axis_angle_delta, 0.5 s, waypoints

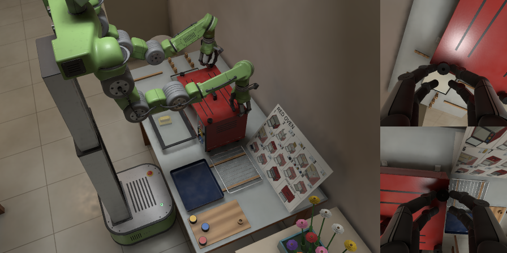R 601 -208 258, 0 0 -100, 11 -99 0, 23, tips 18 -20 147, 18 19 146, -18 18 147, -18 -18 147. L 609 170 259, -1 0 -100, -89 -45 0, 22, tips 18 18 147, 18 -20 147, -18 -18 147, -18 18 147. Base. Camera 29 -1133 1442, 21 60 -77, 93 -37 -5

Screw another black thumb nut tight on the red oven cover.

right position: 0.7 1.5 0.0; rotation: 0.00 0.00 -1.00 57.1; gripper: 0.4; thumb: 0.0 2.0 -0.8; index: 0.0 -2.3 -1.0; middle: 0.0 -2.3 -1.0; ring: 0.0 2.2 -1.0
left position: 1.6 0.0 0.0; rotation: -0.01 0.00 -1.00 57.3; gripper: 0.4; thumb: 0.0 -1.7 -0.7; index: 0.0 2.4 -1.1; middle: 0.0 2.2 -1.0; ring: 0.0 -2.2 -1.0
base: 0.0 0.0 -0.1
